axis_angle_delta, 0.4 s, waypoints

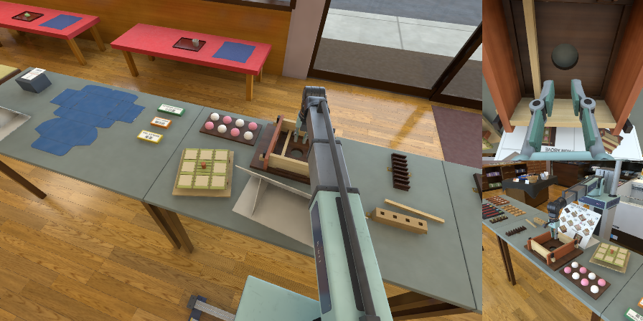R 773 181 129, 1 1 -100, 6 -100 -1, 24. Base. Camera 25 195 886, 57 20 -79, 33 -94 0

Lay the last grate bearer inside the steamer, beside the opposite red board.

position: -4.2 -17.0 0.6; rotation: -0.02 0.00 1.00 26.6
base: 0.0 0.0 0.0
